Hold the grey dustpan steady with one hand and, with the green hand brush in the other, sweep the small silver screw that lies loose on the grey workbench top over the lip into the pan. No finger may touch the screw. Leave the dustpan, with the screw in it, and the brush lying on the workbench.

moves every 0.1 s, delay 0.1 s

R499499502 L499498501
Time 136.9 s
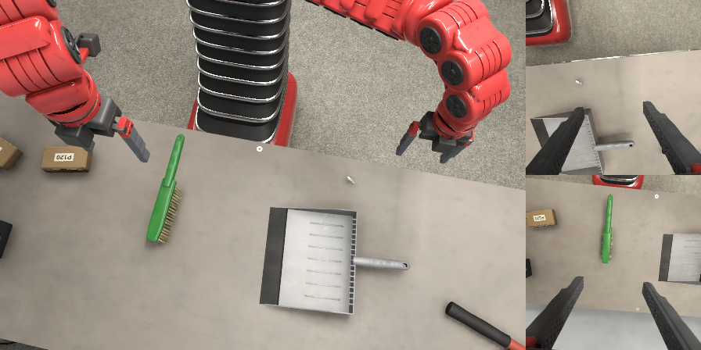C570 R443647314500600500598500479080e426585360 L583700332500600500598500479080e559637375

R503502501498500499500 L497499499498498500500
R508507500496500498500 L493500497496494500500
R516516498494499497500 L488502494494489500500
R522523498492499496500 L484503492492484501500
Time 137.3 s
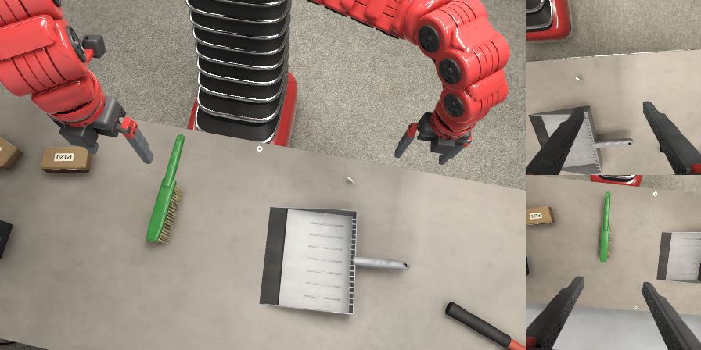C570 R445648313501600497598498479080e426586360 L582700331500600498598499483080e559637376

R527528498490499496500 L481506491491482501500
R529531500488500495500 L480506490490481501500e509518519
R525528501489500496500e506532518 L482504492491484500500e506516516
R517521503492500497500e508532515 L486503495493488500500e504514511
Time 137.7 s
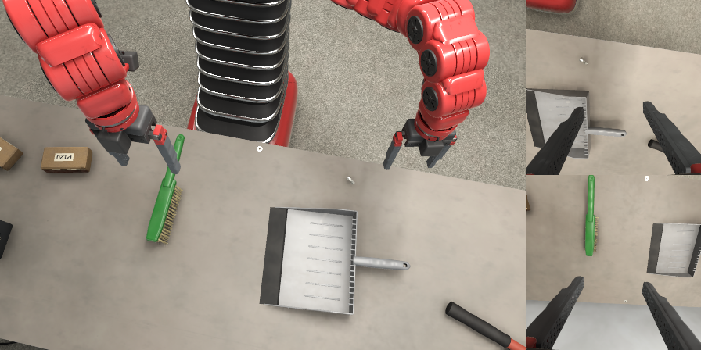C570 R455659312506599486598492480080e428597365 L576702328502599488600499504080e562642383

R514511501494499498500e517535511 L490501496495492500500e501510507
R510508501495500498500e528542510 L493501497496493500500e500508504
R507511502496501498500e535543511 L494501497496494500500
R504515506498502499500e533537512 L494501498496494500500
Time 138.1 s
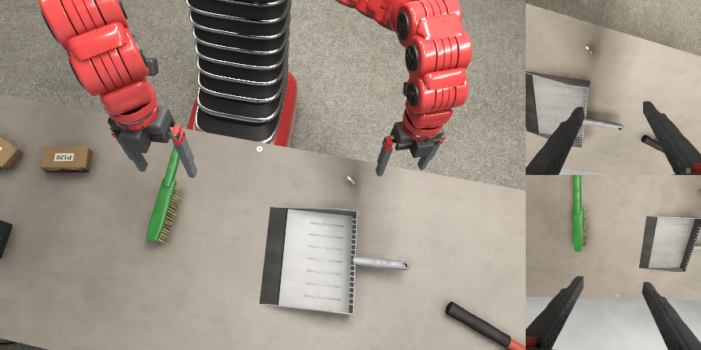C570 R460663312509597478598487482080e433609370 L572703326504598481599499516080e563646386

R506518506496502499500e535533516 L491501497496492500500
R509523509494502500500e546536523 L488502495494489499500e495513504
R511530511493503500500e553540531 L485503493492485498500
R510537516492504500500e555542536 L483504492490482497500
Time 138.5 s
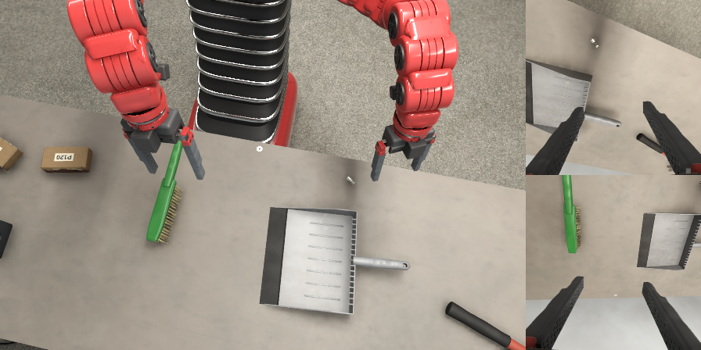C570 R463670314510596473597484480080e446622376 L569704324507597477596499526080e563648388

R508540519492504501500e550544536 L482504492490481496500
R503540521491504503500 L480505494491481496500
R500538521491504504491e534543539 L480504493491482495492e480514500
R497536523491504505500 L481504493491481495500e477516497
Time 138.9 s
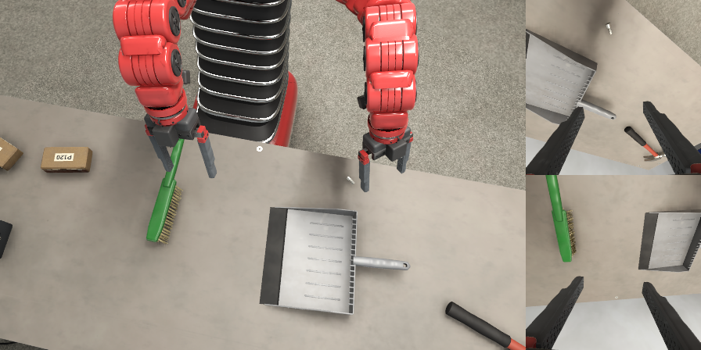C570 R465685320508593464596482477080e464637389 L563706321518593468588499548080e558653391

R496534524490503505484 L481504494491481494482
R493532526490503506500 L482504495492481494500
R491530528490503506497e512535549 L482503496492481493496
R488528529489503506500 L482504496493481493500
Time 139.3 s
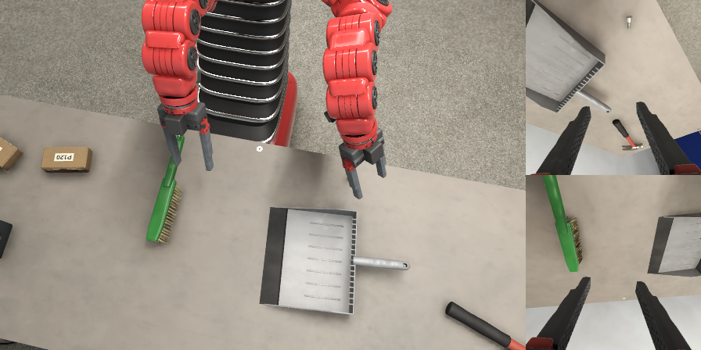C570 R463698329502589454596485475059e473650404 L557708319532588465574500567058e550658390

R485525529489502507500 L481504497493481492500
R482522530488502508500 L481503497494481492500
R481519531487501508500 L481502498494481492500
R479515532486501508500 L482503499495481491500
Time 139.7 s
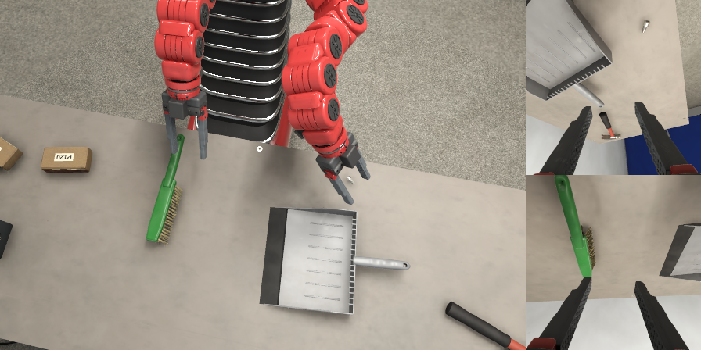C570 R458707339493582443596490474059e475661423 L550710317548581467557500582058e538662385

R479511531486500508500e485527558 L482504500495480491500
R479505530486499509500e479527556 L480503500495481490500
R481500527486498508500e477523553 L480503500496481490500
R484496524486498507500 L480502501497481490500
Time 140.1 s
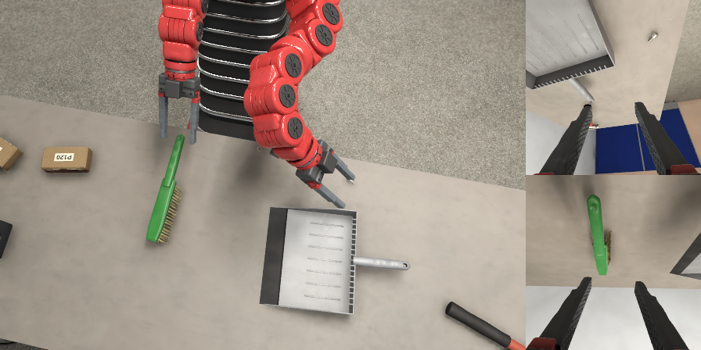C570 R450711350486570430597495476059e470670444 L544712317563573476536500593058e523665379

R485495522488498506500 L482502502498482491500
R490495517491498505500e483507531 L485502503499485492500
R494495511493499503500e485507521 L488501503499490494500
R496498506496500502500
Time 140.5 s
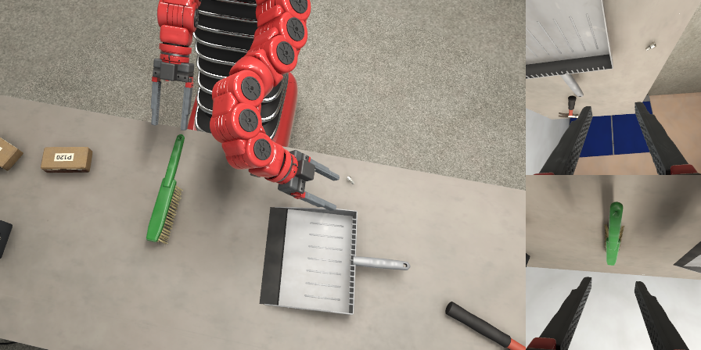C570 R445710358483560421598499479059e463674460 L539713317575566488515500599058e505667372

L498500503500498499500
L500499501
hold
hold
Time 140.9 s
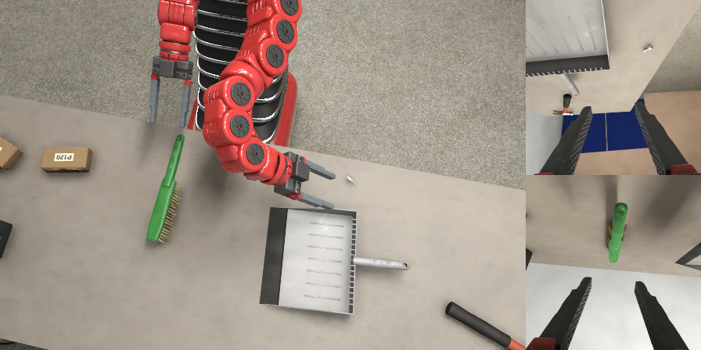C570 R445710358482557420598500479059e461675463 L538714318576564491512500599058e500667371

hold
hold
R501498502 L500498502
R501497502 L500497502
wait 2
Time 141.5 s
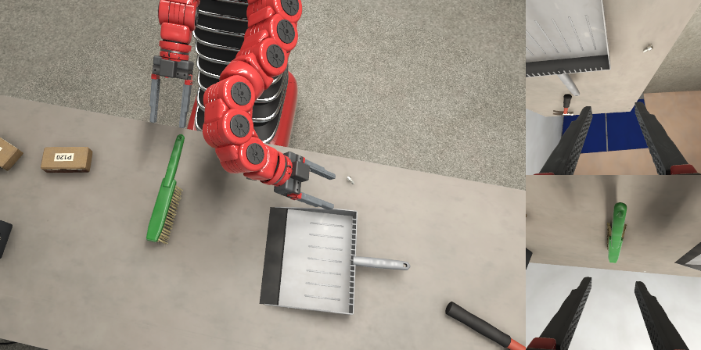C570 R445710359482557420598500479059e461675463 L537713318576564490513500599058e500667371

hold
R500500501 L500500501
R500505501e500507499 L500505501e499505499
R500514501e500516499 L500513501e499513499
R500523501e500524499 L499523501e499522499
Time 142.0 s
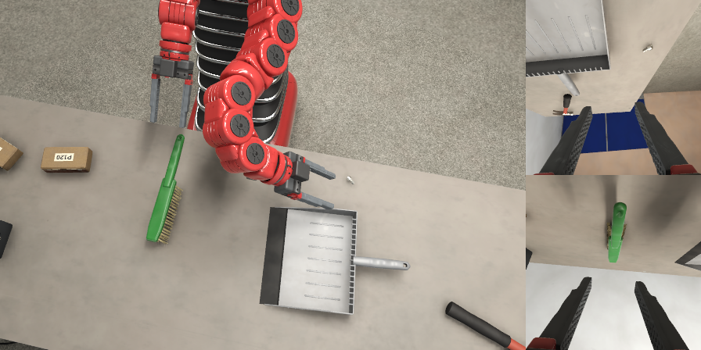C570 R445710359482557420598500479059e461675463 L538714318576564491512500599058e500667371

R500529501e500527500 L499529501e497527500
R500529501e500527500 L499529501e497528500
R500527501e500526500 L500527501e498527500
R500525501e500526499 L500524501e499526500
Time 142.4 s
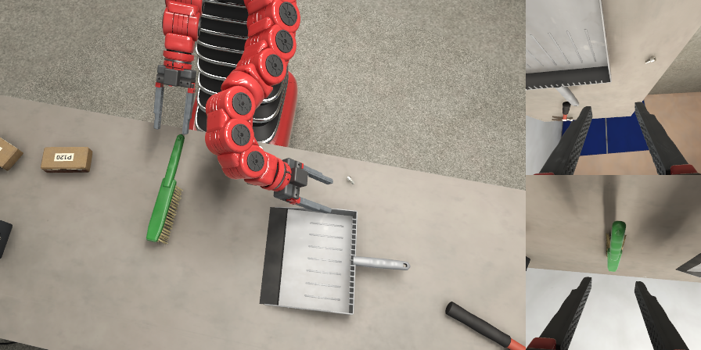C570 R445719358482557420598500478059e461684463 L537723318576564491512500599058e499675371

R500521501e500525499 L501520501e501524499
R500513501e500519499 L500512501e501517499
hold
R500499501
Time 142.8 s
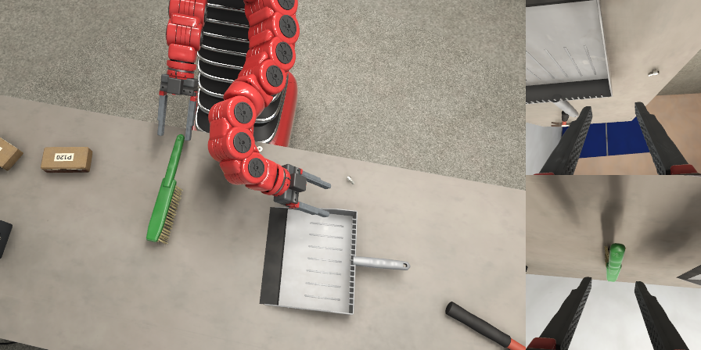C570 R445728359483557420598500479059e461693463 L537731318576564491512500599058e500684371

hold
hold
hold
R499506493500500500497 L507507499500500500491
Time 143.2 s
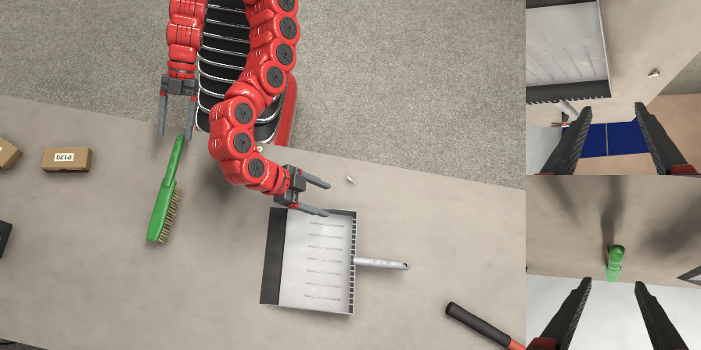C570 R445728359483557420598500479059e461693463 L537731318576564490513500599058e500684371

R498513485500500500494 L514516497500500500481
R496522477 L522525496
R496526474500499500500 L525529495500500500488
R494527474 L524528496
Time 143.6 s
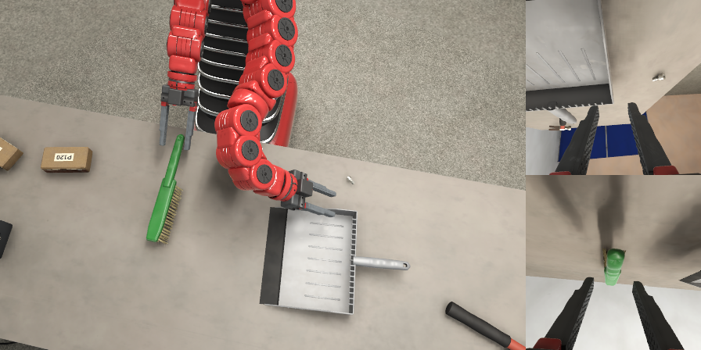C570 R444733353482557420598500478053e462696458 L542737316576564491512500599036e500686370

R495526477500499500496 L523526498
R495522482 L520522499
R496518486 L516518499
R497511492501500499500 L509511499
